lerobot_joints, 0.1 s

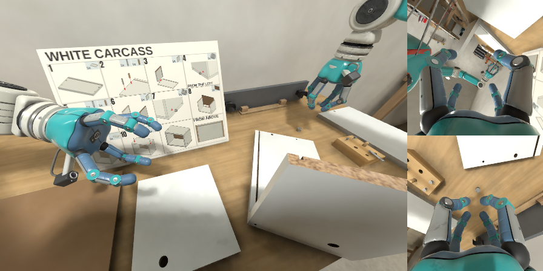R joints 64 51 -69 70 82 -78 11, 548 -339 114, 1 0 -100, 94 34 1, 28, tips 0 -21 123, 21 0 123, 0 21 123, -21 0 123. L joints 53 66 -91 115 -5 27 44, 310 109 155, -9 -95 -30, 20 28 -94, 86, tips 0 50 123, 49 0 123, 0 -50 123, -50 0 123. Torso joints 523. Base. Head 2 42. Camera 160 3 323, 74 3 -67, 3 -100 0
{"right_j1.pos": 63.7, "right_j2.pos": 51.4, "right_j3.pos": -68.5, "right_j4.pos": 70.4, "right_j5.pos": 82.1, "right_j6.pos": -78.4, "right_j7.pos": 11.3, "right_grip.pos": 22, "right_thumb_x.pos": 0.0, "right_thumb_y.pos": -20.6, "right_thumb_z.pos": 123.0, "right_index_x.pos": 21.0, "right_index_y.pos": 0.0, "right_index_z.pos": 123.4, "right_middle_x.pos": 0.0, "right_middle_y.pos": 20.7, "right_middle_z.pos": 123.2, "right_ring_x.pos": -21.1, "right_ring_y.pos": 0.0, "right_ring_z.pos": 123.2, "left_j1.pos": 53.3, "left_j2.pos": 66.0, "left_j3.pos": -91.4, "left_j4.pos": 115.2, "left_j5.pos": -4.8, "left_j6.pos": 27.4, "left_j7.pos": 44.5, "left_grip.pos": 68, "left_thumb_x.pos": 0.0, "left_thumb_y.pos": 49.7, "left_thumb_z.pos": 123.0, "left_index_x.pos": 49.3, "left_index_y.pos": 0.0, "left_index_z.pos": 123.4, "left_middle_x.pos": 0.0, "left_middle_y.pos": -49.6, "left_middle_z.pos": 123.2, "left_ring_x.pos": -50.0, "left_ring_y.pos": 0.0, "left_ring_z.pos": 123.4, "t1.pos": 522.7, "forward.pos": 0.0, "left.pos": 0.0, "turn_left.pos": 0.0, "pan.pos": 2.0, "tilt.pos": 42.0}

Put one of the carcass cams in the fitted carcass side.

{"right_j1.pos": 62.3, "right_j2.pos": 48.1, "right_j3.pos": -69.3, "right_j4.pos": 65.9, "right_j5.pos": 80.8, "right_j6.pos": -75.8, "right_j7.pos": 9.7, "right_grip.pos": 22, "right_thumb_x.pos": 0.0, "right_thumb_y.pos": -20.6, "right_thumb_z.pos": 123.0, "right_index_x.pos": 20.9, "right_index_y.pos": 0.0, "right_index_z.pos": 123.4, "right_middle_x.pos": 0.0, "right_middle_y.pos": 20.4, "right_middle_z.pos": 122.8, "right_ring_x.pos": -20.9, "right_ring_y.pos": 0.0, "right_ring_z.pos": 122.5, "left_j1.pos": 53.2, "left_j2.pos": 65.9, "left_j3.pos": -91.4, "left_j4.pos": 115.2, "left_j5.pos": -4.8, "left_j6.pos": 27.4, "left_j7.pos": 44.4, "left_grip.pos": 68, "left_thumb_x.pos": 0.0, "left_thumb_y.pos": 49.2, "left_thumb_z.pos": 122.9, "left_index_x.pos": 49.9, "left_index_y.pos": 0.0, "left_index_z.pos": 122.7, "left_middle_x.pos": 0.0, "left_middle_y.pos": -49.1, "left_middle_z.pos": 122.9, "left_ring_x.pos": -49.6, "left_ring_y.pos": 0.0, "left_ring_z.pos": 123.4, "t1.pos": 523.6, "forward.pos": 0.0, "left.pos": 0.0, "turn_left.pos": 0.0, "pan.pos": 1.9, "tilt.pos": 42.0}
